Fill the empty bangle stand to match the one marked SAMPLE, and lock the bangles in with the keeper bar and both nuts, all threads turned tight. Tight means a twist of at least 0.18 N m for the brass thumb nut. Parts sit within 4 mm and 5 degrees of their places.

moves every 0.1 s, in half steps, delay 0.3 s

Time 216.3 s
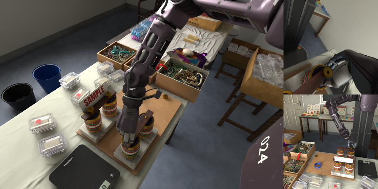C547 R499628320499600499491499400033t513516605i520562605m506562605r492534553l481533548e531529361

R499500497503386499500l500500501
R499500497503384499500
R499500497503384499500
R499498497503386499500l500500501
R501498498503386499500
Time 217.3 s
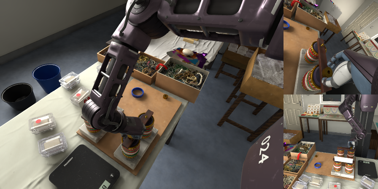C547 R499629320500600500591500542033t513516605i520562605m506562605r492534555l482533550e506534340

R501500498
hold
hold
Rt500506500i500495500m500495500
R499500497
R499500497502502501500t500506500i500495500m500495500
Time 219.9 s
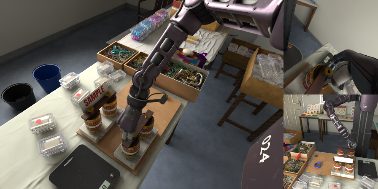C547 R499629320500600500448500415020t512523604i520555605m505556605r492535548l482535543e542534364

R499498497502590501500e552548504
R499498497502604501500e568574497
R499498497500608500500e554584484
R501498498500598500500
R499498497502562501500t502513497i499494499
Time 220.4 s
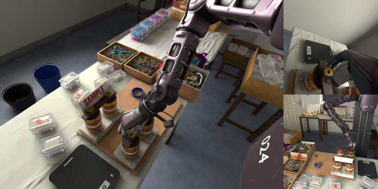C547 R499629320500600500402500482020t513522604i520555605m505555605r491536547l482535543e545534364

R499498497502524501500
Rt501510498
Rt501509498i499495499m500495499
Rt501507498i499496499m500497499
R499500497t500502500i500499500m500499500
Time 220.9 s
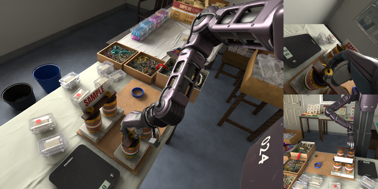C547 R499629320500600500408500539020t513523604i520555605m505556605r491536547l482535543e551548360

R499500497500490500500t500499500i500501500m500501500
R499500497500452500500t500497500i500503500m500503500
R498500499501412498500t500496500i500505500m500505500
R498498499500390500500t500495500i500505500m500505500r500500503l500500501
R501498498500386500500m500503500r500499503l501498505
R499498497500384500500t500499500r500498506l500499503
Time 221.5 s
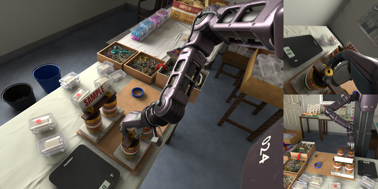C547 R499629320500600500405500533023t513521605i521557605m505557606r491536547l482535543e552546361

R498498499498386499500r500500503
R498498499498386499500r500500503l500500501
R498498499500384500500e412472475
R499498497501384498500r500500502l500500502e432496473
R503500499502384497500e455520475
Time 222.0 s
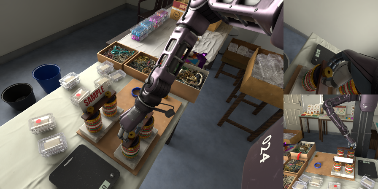C547 R499629320499600501421500439033t513516605i520562605m505562605r491534552l482533547e543532364

R503500499502384497500r500500501e463536473
R502500501503384499500t499500500l501500501e467546470
R500500500503384499500r500499501e456536464
R499500497503386499500
R498500496501386498500
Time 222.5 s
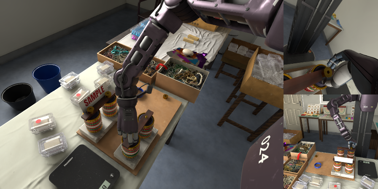C547 R499629320499600499523499403033t513517605i520562605m505562605r491535555l481534549e527532358

R499500497501384498500l500499501
R499498497503384499500
R500498496502384501500
R500498496500384500500
R499498497501394498500
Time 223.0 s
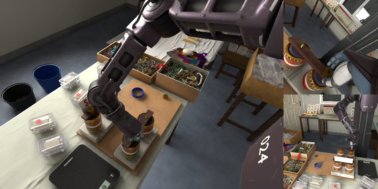C547 R499629320500600500596500471033t512517605i520562605m505562605r491534556l482533550e514537347

R499498497503432499500
hold
R502500497500496500500
hold
Rt500506500i499495500m500495500
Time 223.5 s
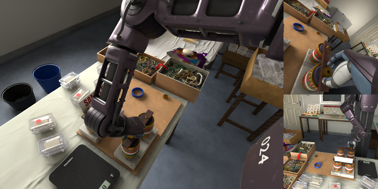C547 R499629320500600500583500555033t512517605i520562605m505562605r491534556l482532550e504533338

hold
R499500497t500506500i500495500m500494500
R499500497500502500500t500500499i500495500m500494500
Ri500495500m500494500
R501500498500504500500t501504499i500498499m500498499
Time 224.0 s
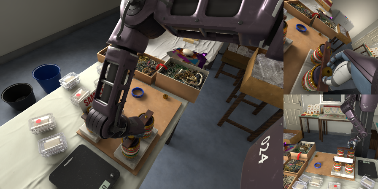C547 R499629320500600500580500560026t512520605i520558605m505559606r491534556l482532550e503533338

R499500497500514500500t501511498i499498499m500498498r500500498l501501499
R498500496502550501500t502517496i499496498m500496497l501500498
R499500497502590501500i499494498m499494497r500500497l501500498
R501500498500610500500l501500498
R503500499497614501500t502512497i499493498m500493498r500500498l501500498e545512542
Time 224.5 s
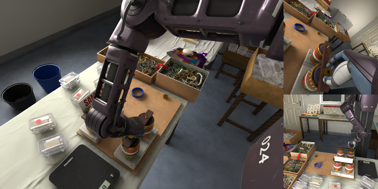C547 R499629320500600500583500555022t512521604i520555605m505556605r491534555l482533550e504534338

R504498498499614502500r500500498l500500498
R502498497500614500500r500500498l500500498
R502500497500616500500
R502500497500614500500t502513497r500500498l500500498
R502498497500612500500
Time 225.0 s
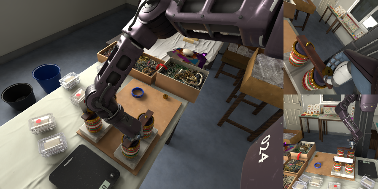C547 R499629320500600500594500467020t512523604i520556605m505556605r492533552l483533547e514537347

R502498497499614502500
R502500497499614502500r500501498l500501499
R502498497499614502500e564480530
R502498497499612502500
R500498493499612502500
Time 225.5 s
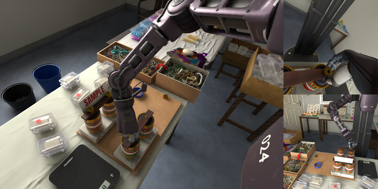C547 R499629320500600501518501402020t512523604i520556605m506555605r492533549l482533544e534538359

R500498493499600502500e485468502
R499498495499586502500
R500498496502580501500t504515496i499495499m499496498r500501499l500501499e521516504
R500498496500590500500e548548501
R500498496500604500500e568574497
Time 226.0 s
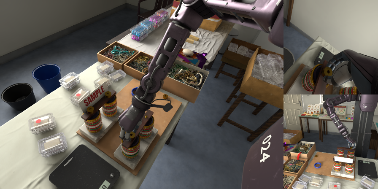C547 R499629320500600500433500426020t511522605i520555605m506555605r492534548l482534543e540530364

R500498496501606498500e556584485
R500498496503598499500
R500498496502562501500
hold
hold
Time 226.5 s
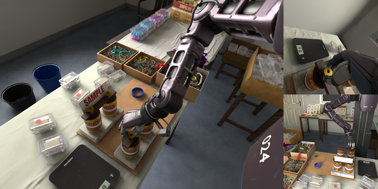C547 R499629320500600499401500512020t513522605i520555605m505555605r492535547l481535542e550543363

hold
hold
Rt501514496i499493498m500495498r500501500
R498498496
hold
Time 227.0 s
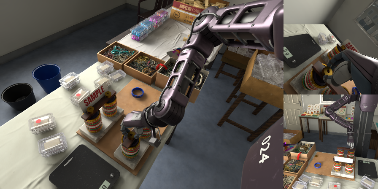C547 R499629320500600500408500538020t513523604i520556605m505555605r492535547l481535542e551548360

R498498496
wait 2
Rt501507498i500497499m500497499
R498498496500492500500t501500500i500500501m500499500
R498498496500454500500t500498500i500502500m500502500
R499500497500412500500t500497500i500504500m500505500
R501500498500390500500t500495500i500506500m500506500r500500501l500500501
R501498498500386500500i500504500r500497503l501498504e473436517
R501498498500386500500t500498500i500502500m501503500r500498505l500499503
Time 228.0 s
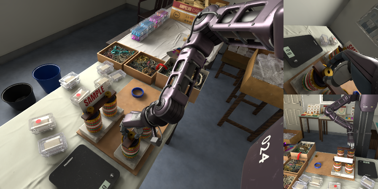C547 R499629320500600500403500525023t512520605i520556606m505556605r492536547l481535542e552547361

R500500500501388498500m501501500r500499503l501499505
R500500500501386498500r500500502
R498498499501384498500r500500502l500499503e419476476
R498498499499386497500e432496473
R502500501502386497500t501501500r500500502l500500501e453520474
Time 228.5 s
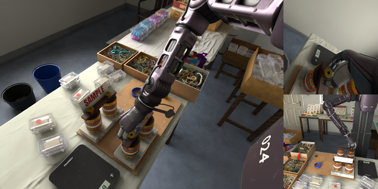C547 R499629320499600500427499431033t512516605i520562605m505562605r492534551l482533546e543532364

R503500499501384498500e463534473
R502502501503386499500r500500502e465542469
R501502498503386499500e456536464
R499500497503386499500
R499500497501388498500
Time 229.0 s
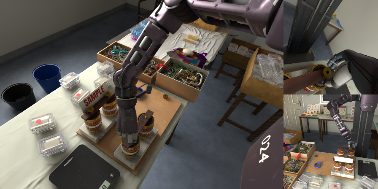C547 R499629320499600500513500401033t512516605i520562605m506562605r492534554l482533549e527533358

R499500497501386498500
R499500497503386499500
R500498496502384501500
R500498496500384500500
R500498496501392498500
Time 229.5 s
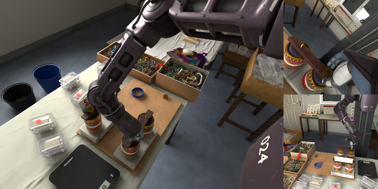C547 R499629320500600499592500461033t513517605i520562605m506562605r492534555l482533550e513537347

R502500497503432499500
R501500498502474501500
R501500498
hold
hold
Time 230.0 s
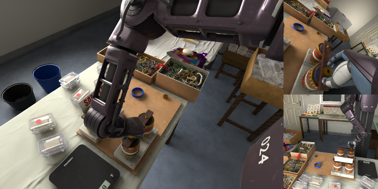C547 R499629320500600500583500556033t513517605i520562605m506562605r492534555l482533550e503534337

hold
hold
R502500497
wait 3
Rt500506500i500495500m500495500
R501500498
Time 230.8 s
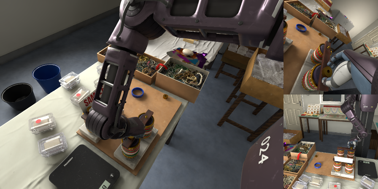C547 R499629320500600500580500559033t513517605i520562605m506562605r492534555l482533550e503534337

Rt500505500i500494500m500495500
R499500497500502500500t500505500i500494500m500495500
R499500497500504500500t500500499i500499500m500495500
R499500497500514500500t500503499i500497499m500499499
R499500497500550500500t501509497i499495498m500498498r500500499l500500499
R499500497500590500500t501511497i499494498m500497498r500500497l501500498
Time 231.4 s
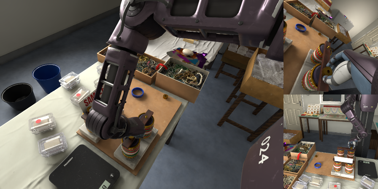C547 R499629320500600500581500559023t513521605i520557606m506557605r492534555l482533550e503534337

R501500498500610500500t502510498
R501500498500612500500t503510498i499493499m499496499r500500498l501500498e545508542
R502498497500614500500t503511498m499495499r500500498l500500498
R502498497499614502500t503513497i499492498r500500498l500500498
R502500497499614502500r500500498l500500498
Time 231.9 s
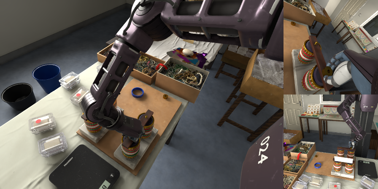C547 R499629320500600500600500497021t511523604i520556605m506556605r492533553l483533548e509537343

R504500498500614500500r500500498
R502500497500616500500r500500498l500501498
R502500497499616502500
R502498497499614502500t504514497r499501499e580486537
R502498497499614502500
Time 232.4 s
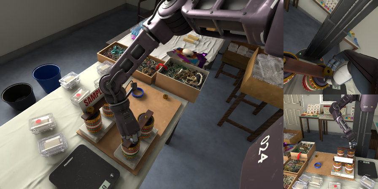C547 R499629320500600501557500418020t511523604i521555605m505555605r492533550l482533545e525538355

R503500495500614500500
R502498492499612502500t505513496r500501499l500501499
R501498491498600503500e482464503
R501498494499586502500e502496501
R503498495501584498500i498494498m501498499r500501499e524520503
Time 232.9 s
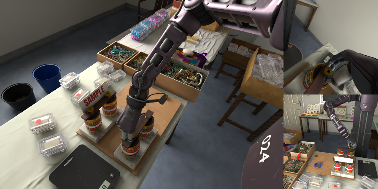C547 R499629320500600501447501415020t511523605i521555605m505555605r491534548l482534544e542534363

R501498494500592500500t504515496e550548503
R501498494500604500500m500498499r500501499e567576494
R503498495500608500500e555586482
R503498495500596500500
R501498494502560501500
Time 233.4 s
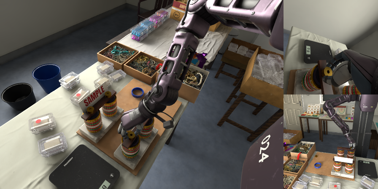C547 R499629320500600500401500484020t512522604i519555605m505554604r492535547l482535543e544535364

hold
hold
Rt503512497
Rt501506499i500496499m500498499
R499498495500490500500t500499500i500501500m500501500
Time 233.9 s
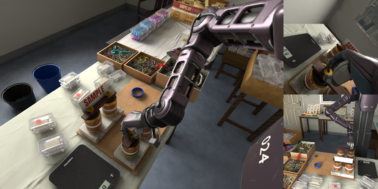C547 R499629320500600500408500539020t513523604i520556605m505555605r492536547l482535543e551549360

R499498495500452500500t500498500i500502500m500502500
R499500495501412498500t500496500i500504500m500504500
R499500497500392500500t500495500i500505500m500505500r500500501l500500501
R500498500500386500500t500496500m500505500r500499503l500499503
R500498500500384500500i500502500m501503500r500498506l501497504
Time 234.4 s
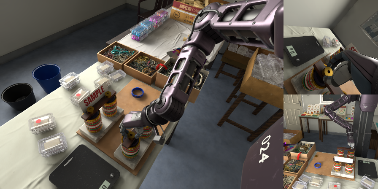C547 R499629320500600500401500517024t513521605i520558605m505558605r492536547l482535543e552547361

R498498499500384500500l500499504
R498498499499386497500r500500502
R498498499501388498500r500500502l500500502e414472476
R498498499501384498500e438502474
R502500501501384498500r500500502l500500501e455522475
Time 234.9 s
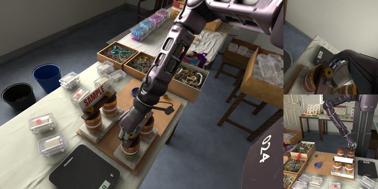C547 R499629320499600500435499424033t512517604i520563606m506562605r492534552l482533547e543532364

R502502501501386498500r500500502l500500501e461534472
R501500498503386499500e467546470
R499500497503388499500e463540465
R498502499503384499500
R498500496503384499500
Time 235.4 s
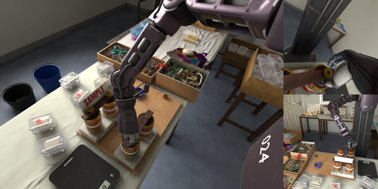C547 R499629320499600499533499406033t512516605i520563606m506562605r492534555l482533549e528533358

R498500496503386499500
R498500496502384501500
R500500496500386500500
R500498496500384500500
R500498496502392501500e459480461
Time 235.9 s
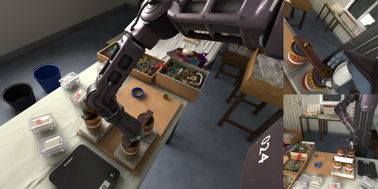C547 R499629320500600500598500481033t512516605i520563606m506562605r492534555l482533550e514537347

R499498495502432501500
R500500496501474498500
hold
hold
Rt500505500i500494500m500496501
